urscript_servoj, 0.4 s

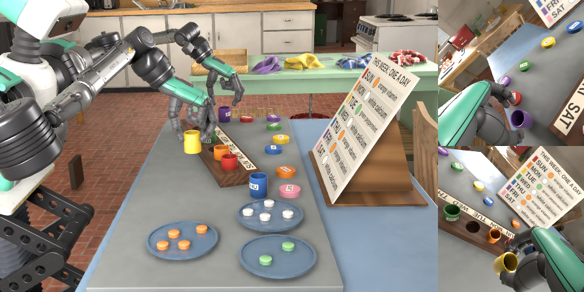R joints 114 56 -75 128 74 -86 61, 490 -119 112, -1 0 -100, 98 18 -1, 27, tips 14 23 124, 24 66 126, 6 66 125, -10 42 56, -22 41 51. L joints 128 81 -100 117 79 -68 34, 543 314 75, -1 0 -100, -100 9 1, 47, tips 15 -16 125, 23 -78 125, 6 -78 125, -10 -40 66, -22 -39 60. Torso joints 129. Base. Camera 592 -1100 434, -5 94 -33, 100 4 -3
servoj([1.9835, 0.9827, -1.3100, 2.2253, 1.2887, -1.5038, 1.0569]) # right
rq_move(182) # right
set_thumb([0.014, 0.023, 0.124]) # right
set_index([0.024, 0.066, 0.126]) # right
set_middle([0.006, 0.066, 0.125]) # right
set_ring([-0.010, 0.042, 0.056]) # right
set_little([-0.022, 0.041, 0.051]) # right
servoj([2.2400, 1.4109, -1.7378, 2.0339, 1.3792, -1.1843, 0.5851]) # left
rq_move(130) # left
set_thumb([0.015, -0.016, 0.125]) # left
set_index([0.023, -0.078, 0.125]) # left
set_middle([0.006, -0.078, 0.125]) # left
set_ring([-0.010, -0.040, 0.066]) # left
set_little([-0.022, -0.039, 0.060]) # left
set_torso([0.129])
set_base([0.000, 0.000, 0.0000])

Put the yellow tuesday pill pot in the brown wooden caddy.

servoj([1.9936, 0.6413, -1.3879, 2.0019, 1.1839, -1.5132, 1.1711]) # right
rq_move(221) # right
set_thumb([0.017, 0.045, 0.118]) # right
set_index([0.023, 0.053, 0.122]) # right
set_middle([0.006, 0.058, 0.122]) # right
set_ring([-0.010, 0.042, 0.057]) # right
set_little([-0.021, 0.041, 0.051]) # right
servoj([2.2377, 1.4109, -1.7396, 2.0339, 1.3784, -1.1816, 0.5859]) # left
set_thumb([0.015, -0.015, 0.125]) # left
set_little([-0.021, -0.039, 0.060]) # left
set_base([0.000, 0.000, 0.0002])
